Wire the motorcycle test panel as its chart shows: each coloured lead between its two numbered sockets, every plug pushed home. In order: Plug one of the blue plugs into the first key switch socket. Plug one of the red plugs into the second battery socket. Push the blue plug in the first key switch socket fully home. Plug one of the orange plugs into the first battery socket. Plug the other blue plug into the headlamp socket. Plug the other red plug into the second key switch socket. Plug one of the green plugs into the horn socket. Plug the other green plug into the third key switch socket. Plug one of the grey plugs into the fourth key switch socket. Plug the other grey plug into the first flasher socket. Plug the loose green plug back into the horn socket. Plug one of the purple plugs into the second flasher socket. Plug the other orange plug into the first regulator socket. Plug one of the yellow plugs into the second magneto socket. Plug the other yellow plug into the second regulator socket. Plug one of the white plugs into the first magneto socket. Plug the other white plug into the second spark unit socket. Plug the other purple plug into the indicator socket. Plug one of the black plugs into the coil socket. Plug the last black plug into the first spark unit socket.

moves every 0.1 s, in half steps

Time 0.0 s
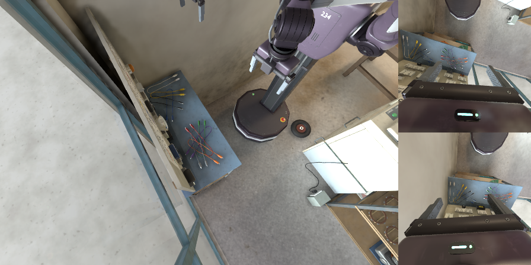C571 R487651435500600500567500426110e544581487 L551640342500600500567500426110e627578363

R504498500 L504500500
B502501499
B507504497
B514508493
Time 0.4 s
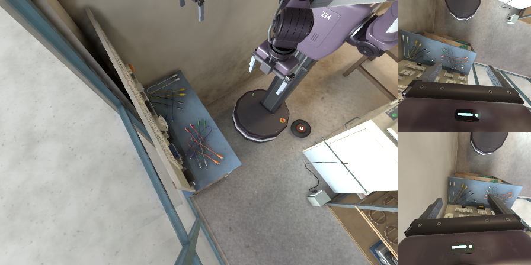C571 R487650435500600500567500426110e543581486 L550640342500600500567500425110e627578362

B522513490
B529516487
B534519485
B539522482
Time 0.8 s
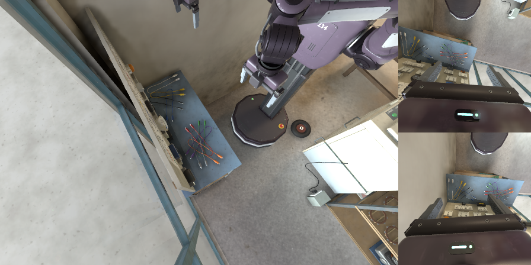C571 R481651425500600500564500423110e540581476 L541640329500600500564500423110e619578349

B543524480
B545525479
B546525479
B547526478
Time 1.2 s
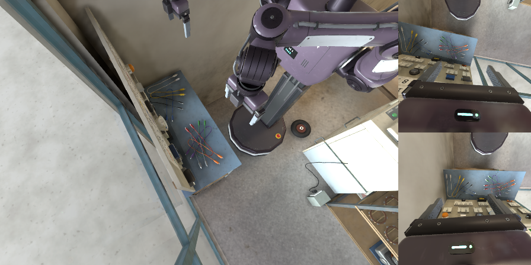C571 R473650414500600500558500419110e536581461 L526640314500600500558500419110e606578329

B547525479
B545525479
B542523481
B538521483
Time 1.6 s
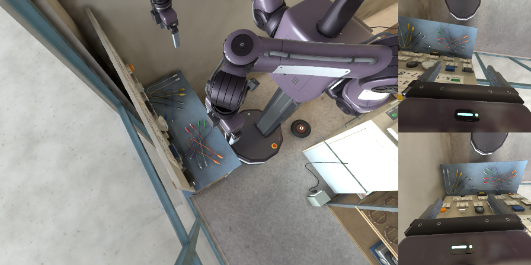C571 R464651403500600500553500415110e530581446 L511640300500600500553500415110e591578310

B533518485
B527515487
B520512490
B513508494
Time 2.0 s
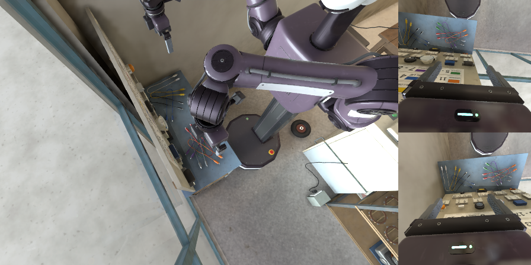C571 R459651397500600500550500413110e526581438 L502640293500600500550500413110e582578298

B506504497
hold
hold
hold
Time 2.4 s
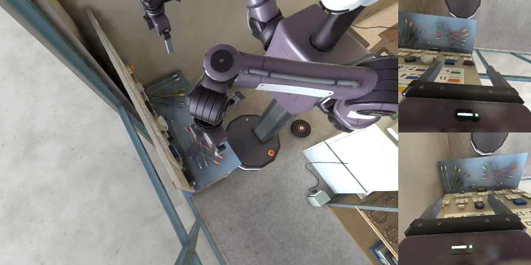C571 R459650398500600500550500413110e525581436 L502640293500600500550500413110e581578297

hold
hold
hold
hold
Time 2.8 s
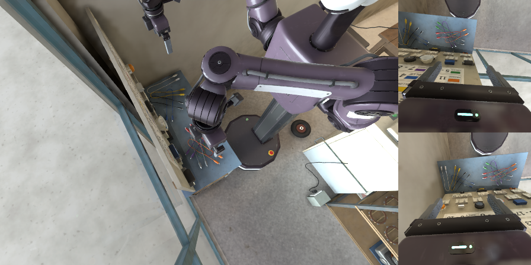C571 R458651397500600500550500413110e525581436 L501640292500600500550500413110e580578297

hold
hold
hold
hold
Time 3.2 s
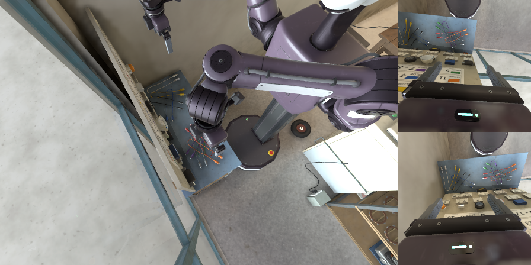C571 R459650397500600500550500413110e525581436 L502640293500600500550500413110e581578297

R502502500500498500500
R499506504500494500500
R498510510498492502500
R499512514496488501500
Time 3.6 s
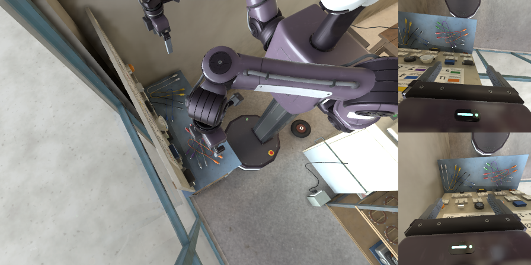C571 R458652399500600499554499416110e525582437 L501640292500600500550500413110e580578297

R498518520495484503500e491518525
R496524522495482503500e488524530
R496528522495480503500e488526530
R494534521493476505500e489528533
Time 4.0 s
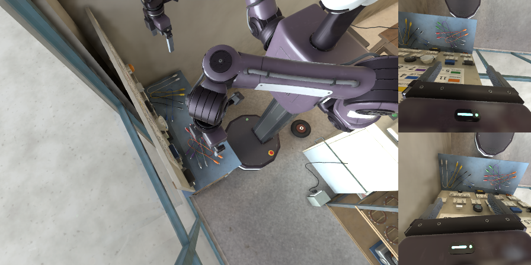C571 R456658404498600495566497425110e524587445 L502640293500600500550500413110e580578297

R494540519493472505500e490534539
R494544517493468507500e488538540
R495550515490466508500e489544543
R498554510490464508500e489552545
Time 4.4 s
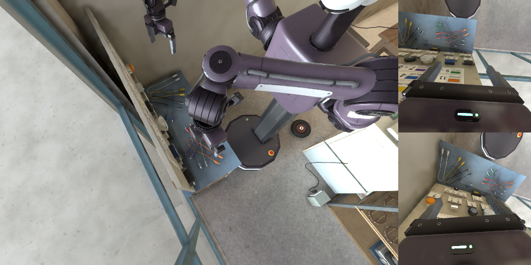C571 R454668407496599488581496441110e522595455 L501640292500600500550500413110e580578297

R499558504490462510500e489560545
R499562494487460514500e491564543
R501566484487456516500e492570541
R505566475486454518500e490576537
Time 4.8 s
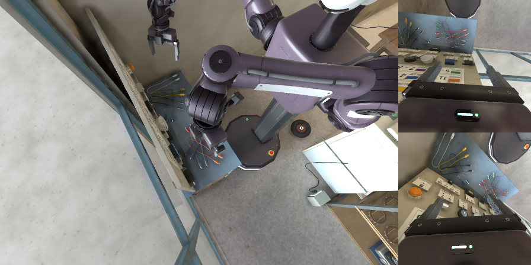C571 R453682406492597477595500470110e521610465 L501640293500600500550500413110e580578297

R508566463486454520500e491582533
R510562451483454523500e492588527
R512558439482452527500e494594521
R510554431485452532500e491596513
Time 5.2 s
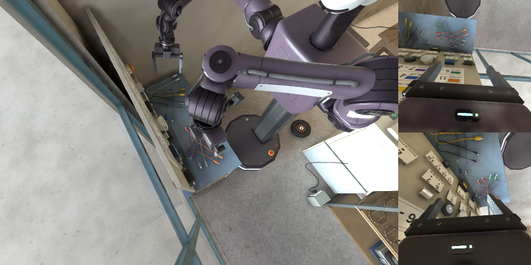C571 R454698394486590460598519509110e520630472 L502640293500600500550500413110e580578297

R507548428487454536500e493600505 Le493502507
R500544429489456543500e498602500 Le493502503
R491540433494458548500e502604492
R483538445502464551500e502600482
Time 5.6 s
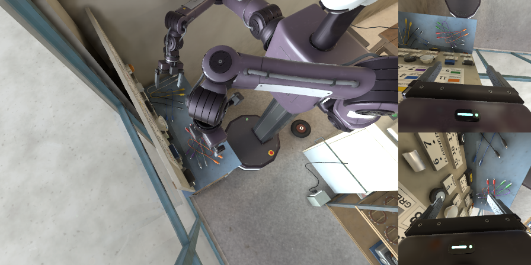C571 R453707380475582449582546534110e519653472 L502640292500600500550500413110e580578297

R475536460508470551500e508596479
R473538474517476548500e511590476
R472542488523480546500e514586470
R474544497528482541500e517582467
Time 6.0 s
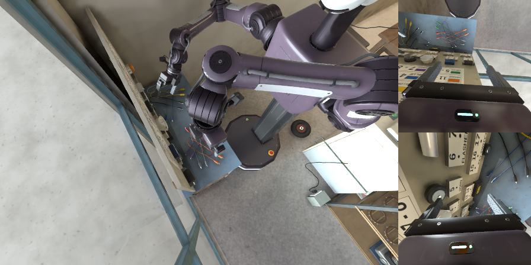C571 R446717373455576452549565558110e522672467 L502640292500600500550500413110e580578297

R481546504532486535500e521578466
R488548510537486530500e526574462
R495550513540488524500e529570459
R505550515541488519500e529564459
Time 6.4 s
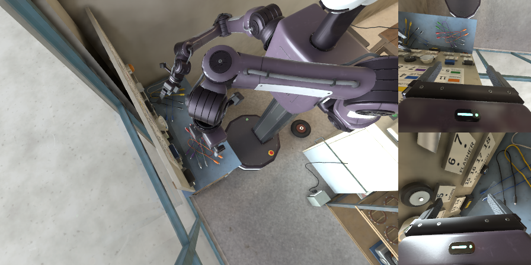C571 R443728376444576468529554579110e527688459 L502640293500600500550500413110e580578297

R513550517542488513500e531560457
R518548520542488506500e534556454
R523544519541488500500e532550453
R525542519540488496500e532548453
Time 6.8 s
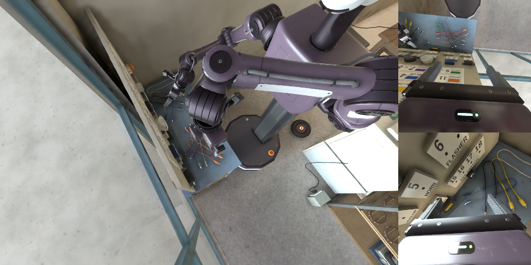C571 R447739380444582488519527594110e535701450 L502640293500600500550500413110e580578297

R526538522536490493500e532542451
R527532526531492490500e534538452
R523524529523496486500e530534451
R518520530517500485500e526528450
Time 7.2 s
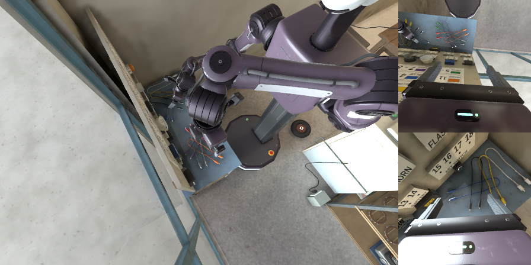C571 R451746385450587501515507599110e543709439 L502640292500600500550500413110e580578297

R514516531513504486500e524524454
R512514531507508487500e521520459
R510512531502510488500e516516462
R510510531500512490500
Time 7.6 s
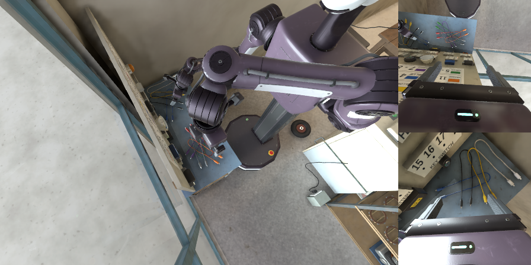C571 R453750393461592509522500598110e549714429 L502640292500600500550500413110e580578297

R509510526498512491500
R508508522497508493500
R509506518499506496500
R508504512499506496500
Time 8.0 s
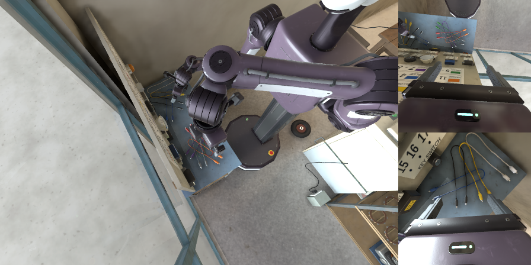C571 R455752398466594510528500596110e551715424 L502640293500600500550500413110e580578297

R507502507
R504500503
hold
hold
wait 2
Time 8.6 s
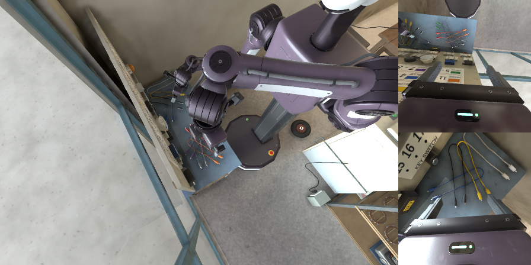C571 R455752398467594510528500596110e552716423 L502640293500600500550500413110e580578297

hold
R504496499
hold
R504496499
hold
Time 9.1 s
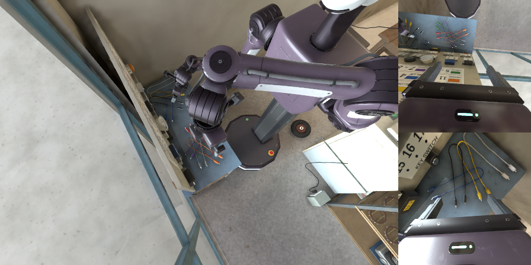C571 R455752398467594510528500596110e552716423 L502640293500600500550500413110e580578297

hold
R507526497500504500460 L504500499500500500460
R509556494500508500460 L504500499500500500460
R511576494500510500460 L504500501500500500460
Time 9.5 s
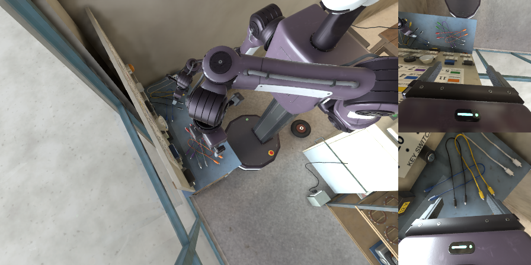C571 R456760397468594511532500595099e551714430 L502640292500600500550500413103e580578297

R513584495500512500460
R515580495500510500460 L504500499500500500460
R513568495500508500460e483488523 L505500497500500500460
R509550498500506500467 L505498497500500500460
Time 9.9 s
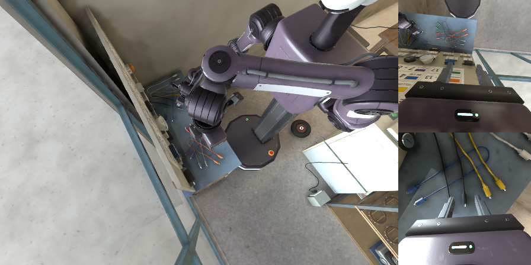C571 R458776396469594514539499592048e547710440 L501640293500600500550499413056e580578297

R504534499
R502516498
R502504498
L504500501
